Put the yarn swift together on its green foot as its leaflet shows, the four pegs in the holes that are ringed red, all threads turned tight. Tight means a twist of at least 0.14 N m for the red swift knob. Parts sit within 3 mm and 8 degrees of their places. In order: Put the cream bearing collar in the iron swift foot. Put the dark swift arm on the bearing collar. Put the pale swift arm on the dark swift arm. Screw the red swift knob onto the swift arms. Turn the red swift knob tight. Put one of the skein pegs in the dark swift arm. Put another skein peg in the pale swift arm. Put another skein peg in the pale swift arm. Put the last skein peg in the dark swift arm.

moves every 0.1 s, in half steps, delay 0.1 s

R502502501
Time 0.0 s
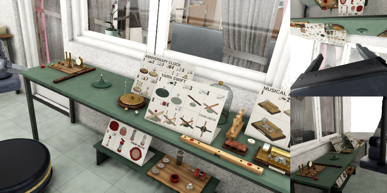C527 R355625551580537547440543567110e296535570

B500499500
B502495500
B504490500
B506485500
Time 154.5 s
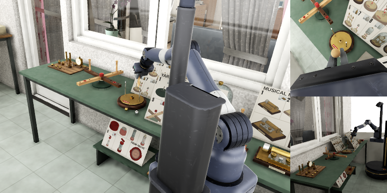C527 R499645602476580554591500541013e547573496

B488539500
B485546500
B483551500
B482556499
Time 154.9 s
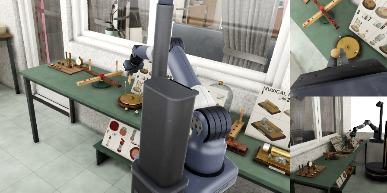C527 R484645612476580554591500541013e533573505

B481561499
B480565500
B479567500
B479566500
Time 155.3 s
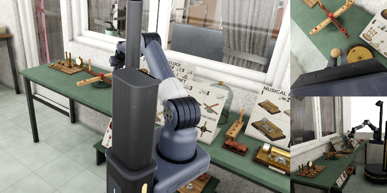C527 R461645628476580554591500541013e511573520

R502498497 B479568500
B479567500
B479564500
B480561500
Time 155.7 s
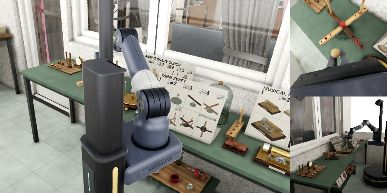C527 R436645645476581554591500541013e486573537

B482558500
B484553500
B485547499
B487541499
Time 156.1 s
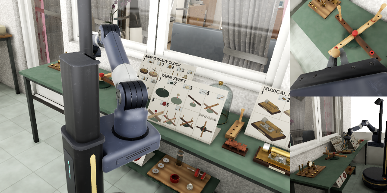C527 R415645659476580554591500541013e464573552

B489533500
B492526500
B495517500
B497509500
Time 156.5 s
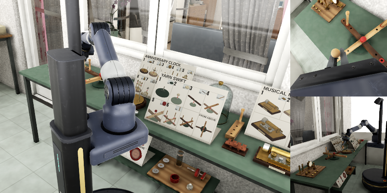C527 R403645667476580554591500540013e451573561

hold
hold
hold
hold
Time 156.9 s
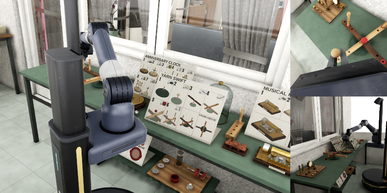C527 R402645668476580554591500540013e449573562

hold
hold
R504520498
R506542499
R507568501
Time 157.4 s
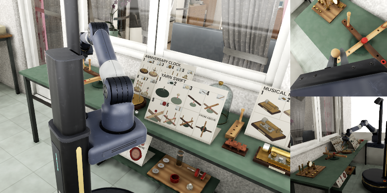C527 R402646668476580554591500540013e449573563

R506580499500502500500
R504572498
R502548497
R502524497
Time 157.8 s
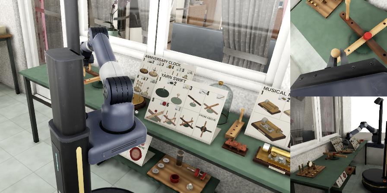C527 R403662668476581554592500540013e448580566

hold
hold
hold
hold
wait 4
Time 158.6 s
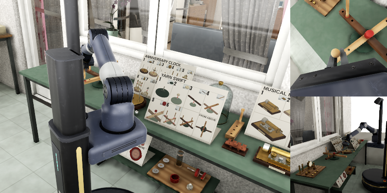C527 R403665668476581554592500540013e448582566

R500514500
R500528500
R500530500
R501522498
R501512498
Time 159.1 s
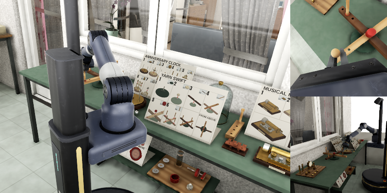C527 R403669669477581554592500540013e447584567

R501508498
hold
hold
hold
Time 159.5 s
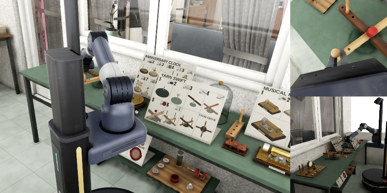C527 R403671669476581554592500540013e447586568

R501508498
R501516498
R501516498
R501510498500500500523
hold
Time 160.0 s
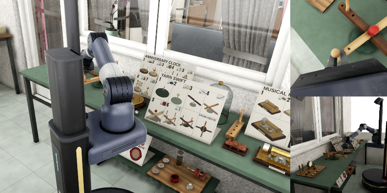C527 R403673669477581554592500540013e447587568

hold
R500502497
hold
hold
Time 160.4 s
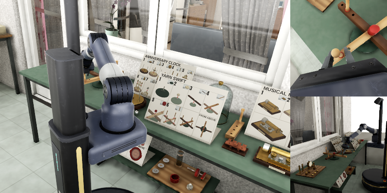C527 R403674669477581554592500540036e447587568

R501500498
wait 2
R507482485
R515462471
R532442452500502500500
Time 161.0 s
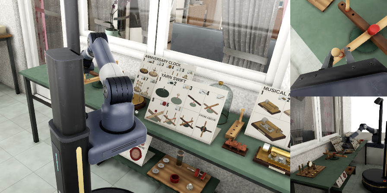C527 R404673668477581554592500540036e447585568

R555436436497504498500
R583452428494508498500
R606478428492512497500
R616492428492514497500
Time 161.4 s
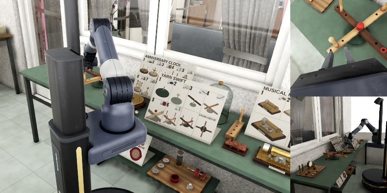C527 R415661655479582554593500537036e453566559

R615492430494514498500
R619490428496516499500
R616490428498518499500
R618490429498520499500
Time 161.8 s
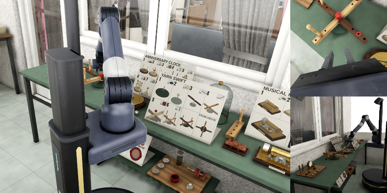C527 R440658640485584552596500526036e464552550

R618492429500520500500
R617492431501522498500
R617490431503524500500
R619488431503524500500
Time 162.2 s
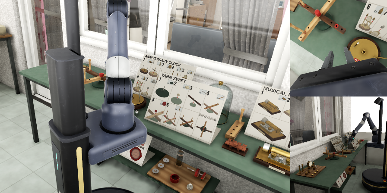C527 R464656625494584554599500512036e475542541

R619490431503526500500
R622490430506528499500
R622490430506528499500
R618490432506530499500
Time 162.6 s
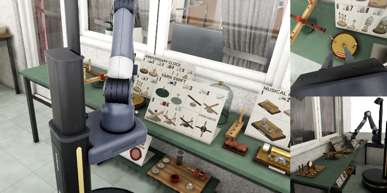C527 R489653610504582557600500493036e484536531

R611490439504528498500
R589492450504522498500
R563496465501516498500
R535500481
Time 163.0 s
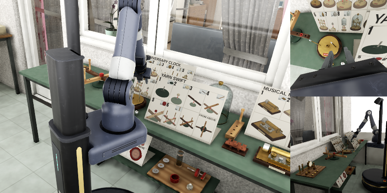C527 R510651598516580558597500474036e490532523

R515500494500504500500
hold
hold
hold
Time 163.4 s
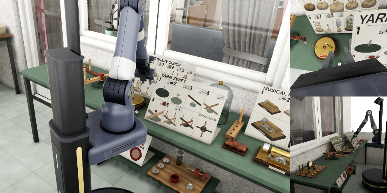C527 R514651596518580558595500470036e491532521

hold
R500502500
hold
R500502500
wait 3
B501496500
B504489500
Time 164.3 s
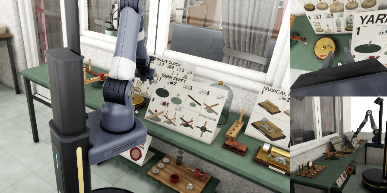C527 R515651596518580558595500470036e491532522

B506481500
B509474500
B511467500
B514460500
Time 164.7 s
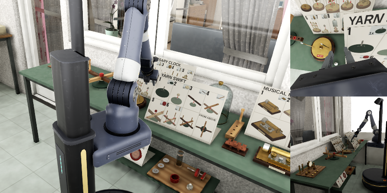C527 R521651592518580558595500470036e498532517

B515454500
B517448500
B519444500
B521440500
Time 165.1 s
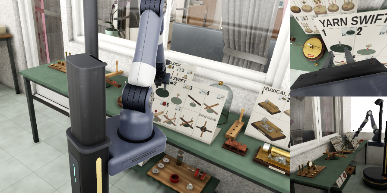C527 R538651580518580558595500470036e515532506

B522436500
B522433500
B522433500
B523432500
